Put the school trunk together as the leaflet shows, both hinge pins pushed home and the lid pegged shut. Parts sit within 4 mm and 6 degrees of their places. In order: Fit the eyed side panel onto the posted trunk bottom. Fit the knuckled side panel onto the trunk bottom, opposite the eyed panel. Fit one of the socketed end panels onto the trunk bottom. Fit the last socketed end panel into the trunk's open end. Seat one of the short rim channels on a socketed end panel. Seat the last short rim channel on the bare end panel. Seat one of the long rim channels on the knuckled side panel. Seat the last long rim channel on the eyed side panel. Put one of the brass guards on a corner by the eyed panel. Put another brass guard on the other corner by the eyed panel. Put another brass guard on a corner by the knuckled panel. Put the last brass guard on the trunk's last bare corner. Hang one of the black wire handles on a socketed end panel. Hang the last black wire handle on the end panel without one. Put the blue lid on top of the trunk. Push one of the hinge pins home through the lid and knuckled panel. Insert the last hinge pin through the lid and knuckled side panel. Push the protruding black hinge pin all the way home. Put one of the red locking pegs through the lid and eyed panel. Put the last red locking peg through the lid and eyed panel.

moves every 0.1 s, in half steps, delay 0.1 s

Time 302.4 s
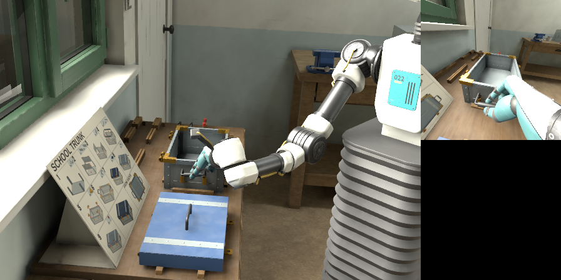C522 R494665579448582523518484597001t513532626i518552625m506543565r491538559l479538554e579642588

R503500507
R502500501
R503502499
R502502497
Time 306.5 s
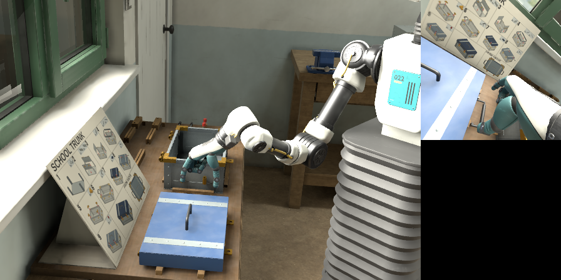C522 R498666566495600495401496514058t514497624i515597625m506543574r490540566l478539560e585654606

R508506491497476493500
R507504493498484496500
R505500496499490497500
hold
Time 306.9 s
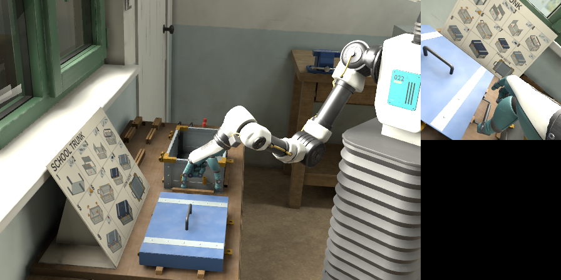C522 R500668564500600493400500499058t514497624i515597625m506543574r490540566l478539560e584654609

hold
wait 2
R501516498
R501536498
R503552499
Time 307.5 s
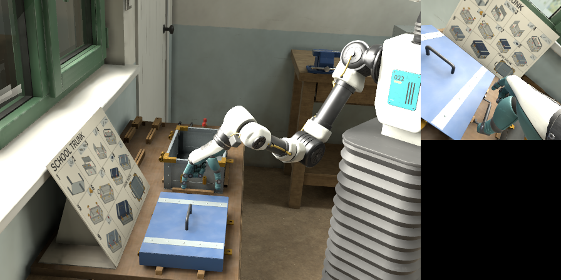C522 R499669564500600493400500498058t514497624i515597625m506543574r490540566l478539560e584654609

R502548501
R503540499
R503526499
R503514499
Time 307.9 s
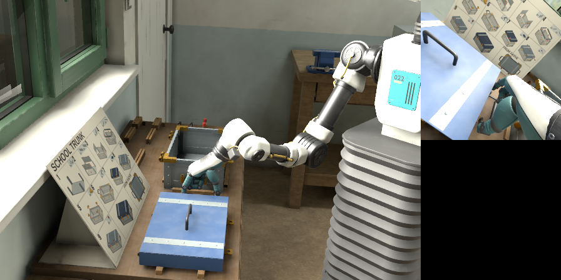C522 R499679564501600493400500498058t514497624i515597625m506543574r490540566l478539560e587656611

hold
hold
hold
Rt501507500i500494500
hold
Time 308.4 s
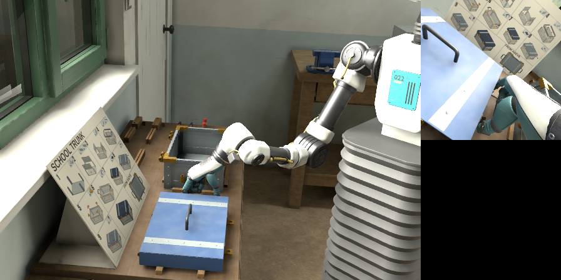C522 R499681564500600493400500498058t514497624i515597625m506543574r490540566l478539560e588656611

Ri500494500
Rt500501500i500494500
Rt500503500i500498500
Rt500510501i500492501m500500499r500500499l501500499
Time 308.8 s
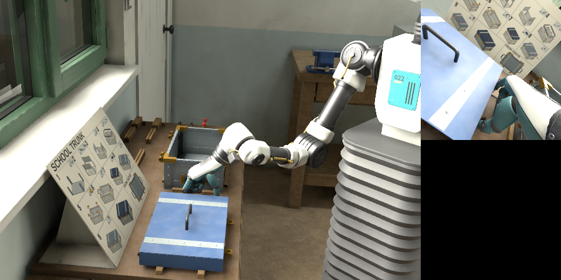C522 R500681564501600493400500498050t515502624i515591625m506543574r490540566l478539560e588656611

Rt501518500i501486500m500500497r500500497l501500497
Rt501521500i501482500
Rm500500497r500500497l501500497
Rt502520499i501481499m500500497r500500497l501501498
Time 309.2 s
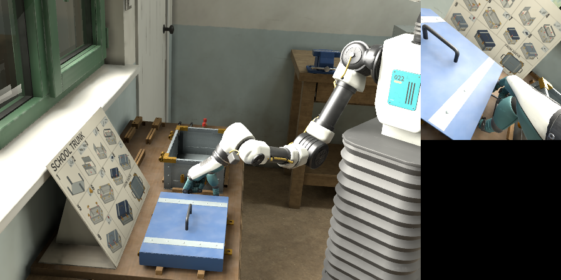C522 R499681564501600493400500498047t514504624i515589625m507543571r490540563l479539557e588656611

Rm500500497l501501498
Rm500500497r500500497l500500498
hold
Rm500500497r500501497l500500498
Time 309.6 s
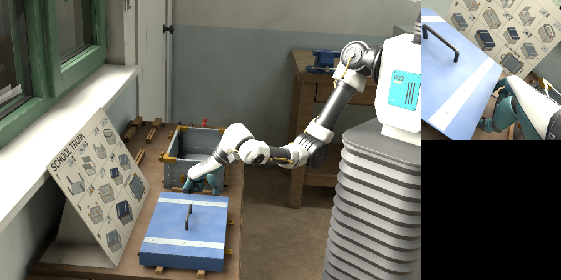C522 R499681564501600493400500498047t514504624i515589625m507543567r490540560l479540554e588656611

Rt500501500r500498499l501498500
hold
Rt500503500i501483499l501499501
Rt500509501i500490500
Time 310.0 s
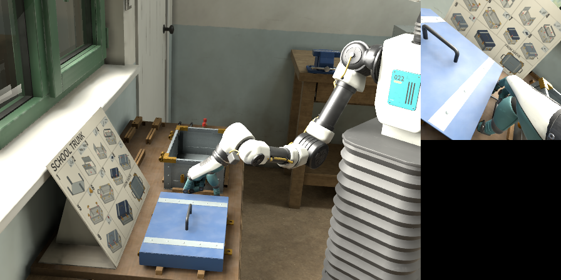C522 R499681564501600493400500498050t514498624i515583625m507543565r490538559l479538554e588656611

Rt500509501
Rt500508501
hold
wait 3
R503480499
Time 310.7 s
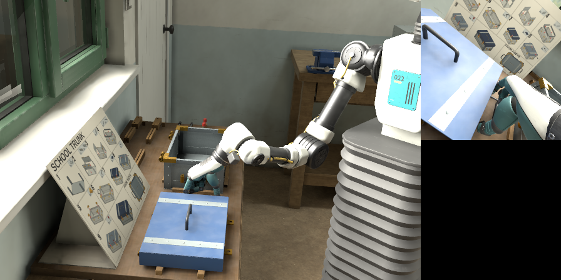C522 R499681564501600493400500498051t514497624i515583626m507543565r490538559l479538554e588656611

R502466501
R501452503500494500500
R499450506500486500500
R494446513501476498500
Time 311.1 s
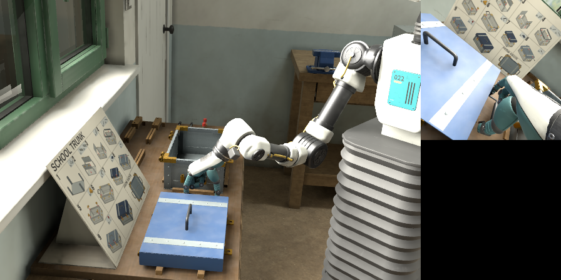C522 R499676564501600493400500497051t514497624i515583626m507543565r490538559l479538554e586656611

R491446518504468498500
R490442520504462498500
R494452513501468498500
R499470506500482500500
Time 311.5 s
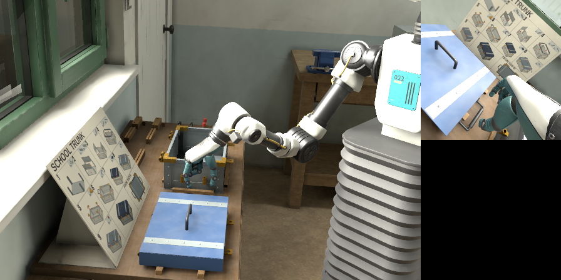C522 R498667567503600495403502478038t514506625i515574625m507543565r490538559l479538554e579653617

hold
hold
R508502498502506501500t501500500i500498500m500500505r500501503l500500504
R513508498502514501500t501510500i500495500m500500509r500502507l500501506
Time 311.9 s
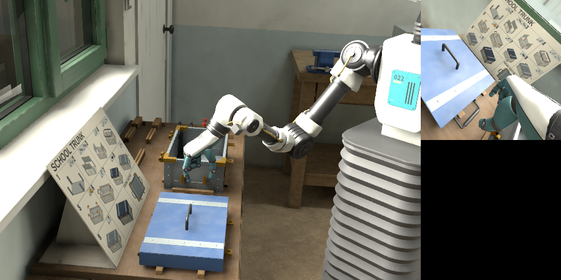C522 R497663568503600496405502470038t514506625i515574625m507543565r490538559l479538554e577652619

R515512498502518501500l500501505
R515512498503520502500t500511500i500495500
R515512498503520502500t500511500i500496500
R515514498503520502500t500511500
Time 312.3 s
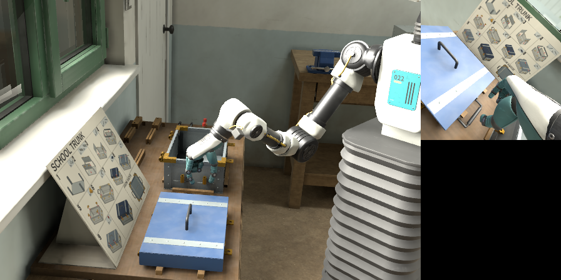C522 R499666568502600496402501480026t515515625i515569625m507543574r490540566l479539560e580653616

R514512497503520502500t500504499i500495499
R514512497503518502500t501516496i502482495m500500498r500501498l500500498
R515512498504518500500t500506499i500495499m500501500r500501500l500500499
R515514498503518502500t501517496i502487496m500500498r500500498l500500498
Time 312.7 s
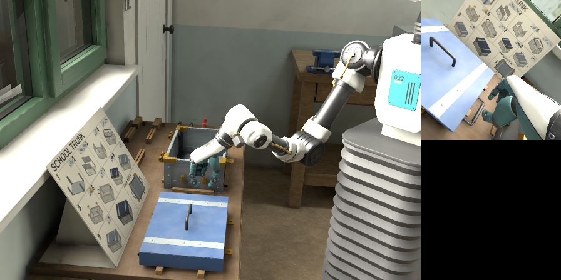C522 R501669567501600498400501493011t515526624i516561624m507543573r490540565l479539559e585655611

R513524498502514501500t499495502i498511503m500500502r500500501l500500501
R508534498502508501500t499494502
R504536500i498512503
R503530499
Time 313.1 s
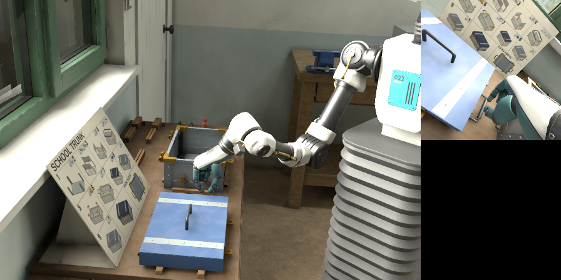C522 R503675567500600500400500502010t515529624i515564625m507543574r490541565l478539559e589657609

R503516499
R503506499
hold
hold
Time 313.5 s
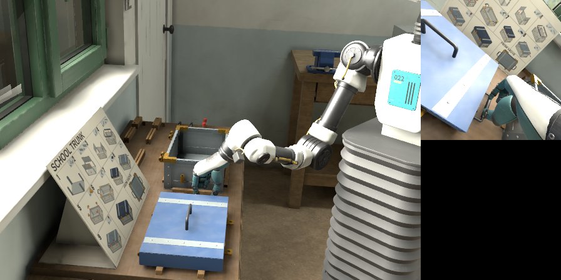C522 R503678567500600500400500502013t515527625i515566626m507543575r490541566l478539559e590657609

hold
R504500498500504500500
R505504496500506500500
R504508493500508500500
R503510495499508502500
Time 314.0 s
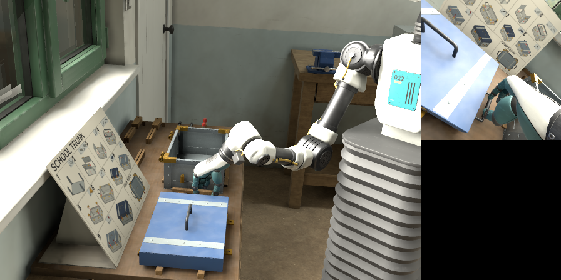C522 R504679567500600500400500504013t515527625i515566626m507543575r490541566l478539559e591657609

R504514498
R506516499
R513510501
R523500505
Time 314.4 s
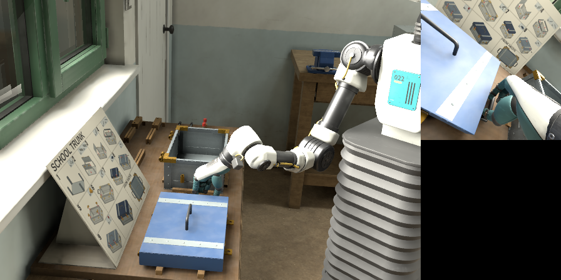C522 R504682566500600500400500508013t515527625i515566626m507543575r490541566l478539559e592658608

R531496507
R532496508
R534498507
R534496507
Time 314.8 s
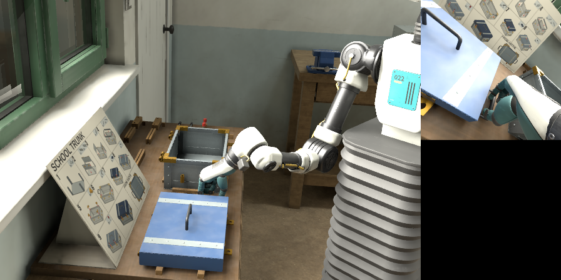C522 R509683567500600500400500508012t515527625i515566626m507543575r490541566l478539559e597660610

R532496506
R528496508
R518498504
hold
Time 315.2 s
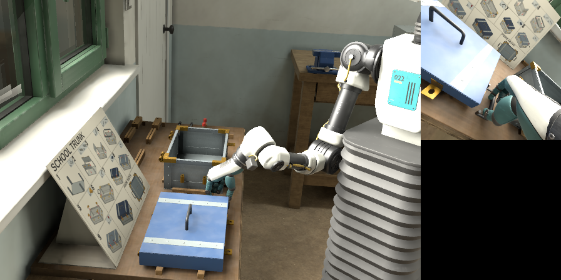C522 R514683568500600500400500508012t515527625i515566626m507543575r490541566l478539559e601661610

hold
hold
R503474499
R503452499
R504446500502492501500
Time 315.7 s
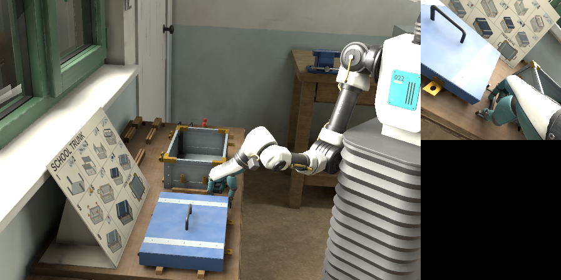C522 R515681569500600500400500508012t515527625i515566626m507543575r490541566l478539559e601661609

R508460503506482501500
R510474504509472501500
R512480503511468502500
R512484503512468500500
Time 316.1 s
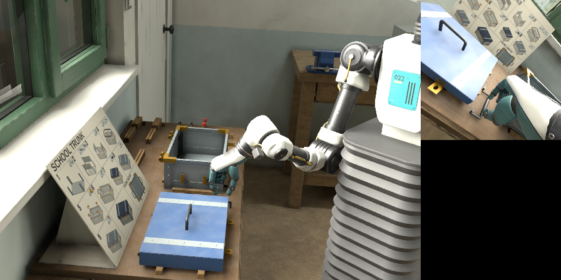C522 R516674569499600503400499498012t515527625i515566626m507543575r490541566l478539559e600661610

R512484503511468502500
R511484502509470501500
R511486502509472501500
R508488503507478500500
